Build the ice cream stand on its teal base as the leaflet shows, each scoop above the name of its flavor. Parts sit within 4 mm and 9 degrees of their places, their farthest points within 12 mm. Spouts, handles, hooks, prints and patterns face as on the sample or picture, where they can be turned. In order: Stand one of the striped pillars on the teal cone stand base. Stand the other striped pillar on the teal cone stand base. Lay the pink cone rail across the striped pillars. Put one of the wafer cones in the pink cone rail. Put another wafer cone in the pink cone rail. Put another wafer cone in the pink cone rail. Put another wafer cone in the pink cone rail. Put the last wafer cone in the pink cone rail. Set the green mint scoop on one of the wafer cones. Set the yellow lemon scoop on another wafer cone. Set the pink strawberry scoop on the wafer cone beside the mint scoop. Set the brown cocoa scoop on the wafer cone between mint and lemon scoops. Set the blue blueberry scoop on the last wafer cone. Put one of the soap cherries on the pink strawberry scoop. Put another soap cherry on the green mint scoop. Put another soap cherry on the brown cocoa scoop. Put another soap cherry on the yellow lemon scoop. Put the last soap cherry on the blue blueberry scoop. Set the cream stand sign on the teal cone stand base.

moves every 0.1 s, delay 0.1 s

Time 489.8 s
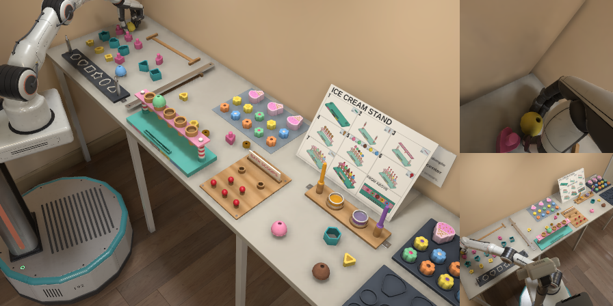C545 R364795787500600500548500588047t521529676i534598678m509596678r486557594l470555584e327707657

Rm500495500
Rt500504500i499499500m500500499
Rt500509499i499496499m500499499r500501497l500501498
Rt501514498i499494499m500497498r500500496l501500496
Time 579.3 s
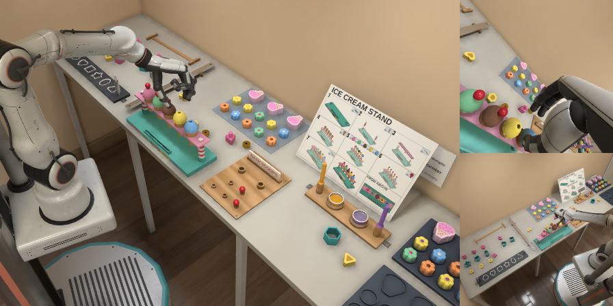C545 R452743560521595476582497558052t521529677i534603678m509603678r486557594l470555584e365645470

R537507461500509500500
R536508461500509500500
R537508461500508500500
R536508462501508500500
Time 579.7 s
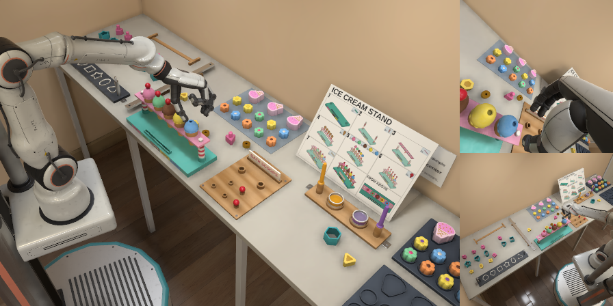C545 R468746544515595474588499547052t521529677i534603678m509603678r486557594l470555584e365645471

R536507462500508499500
R537508461500508499500
R536508461500508499500
R536510462500508500500
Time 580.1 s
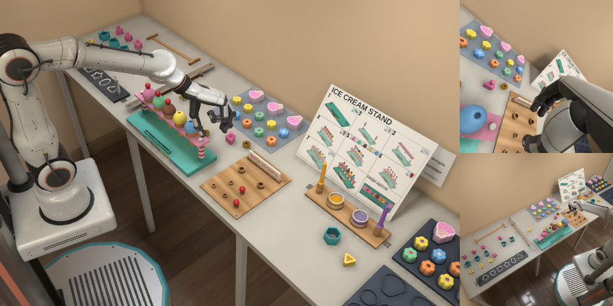C545 R484750527511596474593499536052t521529677i534603678m509603678r486557594l470555584e369645474

R536514463500508500500
R533520465500508499500
R530527467500507499500
R525533473500505499500
